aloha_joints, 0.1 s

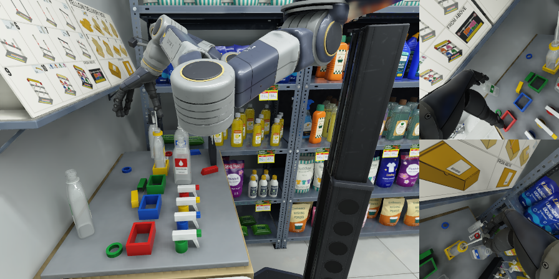R joints -43 77 53 61 -78 -82 32, 648 -110 431, 1 -1 -100, 76 -65 1, 5, tips 16 35 124, 24 55 125, 6 56 125, -10 42 58, -22 41 53. L joints 51 75 -74 108 51 -86 48, 518 198 399, 0 0 -100, -100 0 0, 96, tips 15 12 123, 21 -106 124, 4 -106 125, -13 -107 122, -28 -104 102. Torso joints 826. Base. Camera 152 775 563, 25 -90 -36, -97 -26 -1
[0.895, 1.303, -1.284, 1.882, 0.891, -1.497, 0.845, 1.00, 0.015, 0.012, 0.123, 0.021, -0.106, 0.124, 0.004, -0.106, 0.125, -0.013, -0.107, 0.122, -0.028, -0.104, 0.102, -0.755, 1.343, 0.920, 1.065, -1.369, -1.432, 0.551, 0.05, 0.016, 0.035, 0.124, 0.024, 0.055, 0.125, 0.006, 0.056, 0.125, -0.010, 0.042, 0.058, -0.022, 0.041, 0.053, 0.826, 0.000, 0.000, 0.000]

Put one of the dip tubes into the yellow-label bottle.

[0.895, 1.303, -1.284, 1.883, 0.892, -1.498, 0.845, 1.00, 0.015, 0.012, 0.123, 0.021, -0.106, 0.124, 0.004, -0.106, 0.125, -0.013, -0.107, 0.122, -0.028, -0.104, 0.102, -0.792, 1.237, 0.976, 1.100, -1.342, -1.342, 0.595, 0.00, 0.016, 0.041, 0.123, 0.023, 0.052, 0.124, 0.006, 0.053, 0.124, -0.011, 0.042, 0.058, -0.021, 0.041, 0.053, 0.826, 0.000, 0.000, 0.000]
